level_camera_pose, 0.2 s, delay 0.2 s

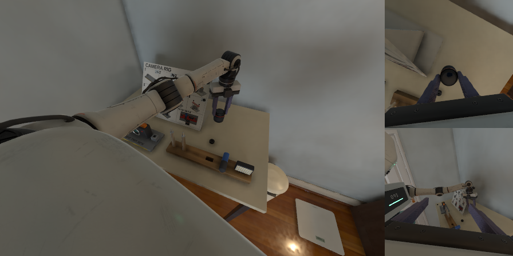R 355 166 106, -77 7 64, 62 34 71, 128. L 146 454 523, 0 100 0, 98 0 18, 55. Base. Head 38 48. Camera 1361, 0 74 67, 100 0 0
R589541277423507564562534571128 L537613381500600500598500518055 B500500500 E500500

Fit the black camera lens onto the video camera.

L537612381500600500598500518045
